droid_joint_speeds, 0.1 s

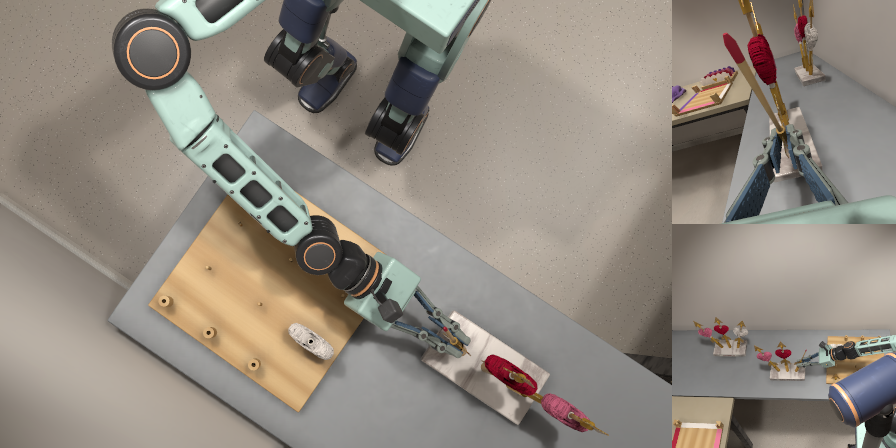R joints 23 89 60 105 12 8 67, 435 430 871, -2 89 -45, 100 2 -1, 11. Torso joints 410. Base. Camera 516 261 2158, -10 -6 -99, -57 82 0

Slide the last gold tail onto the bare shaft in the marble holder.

[-0.05, 0.04, -0.01, -0.06, 0.00, -0.01, 0.00, 1.00, -0.001, 0.000, 0.000, 0.00]
